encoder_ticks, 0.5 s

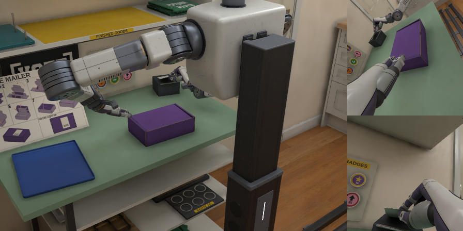R joints 20 13 -18 51 29 32 13, 710 -240 935, 88 24 -42, 48 -30 83, 0, tips 15 40 124, 17 51 125, 6 44 65, -10 41 58, -21 40 52. L joints 53 75 -91 112 96 -28 -47, 392 271 942, 0 -1 -100, -39 92 -1, 29, tips 56 -104 74, 27 -143 97, 4 -153 102, -17 -143 100, -40 -121 88. Torso joints 866. Base. Camera -900 934 1766, 71 -53 -47, -59 -80 0
2275,2194,1840,2632,2380,2410,2197,0,15,40,124,17,51,125,6,44,65,-10,41,58,-21,40,52,2653,2906,1007,3320,3146,1725,1510,29,56,-104,74,27,-143,97,4,-153,102,-17,-143,100,-40,-121,88,866,0,0,2048

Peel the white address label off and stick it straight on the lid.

2176,2186,1929,2880,2399,2251,2109,0,17,44,122,17,48,125,6,44,66,-10,42,58,-21,40,53,2657,2874,1010,3316,3121,1721,1537,29,56,-104,74,26,-143,97,4,-153,103,-18,-145,97,-40,-123,85,866,0,0,2048
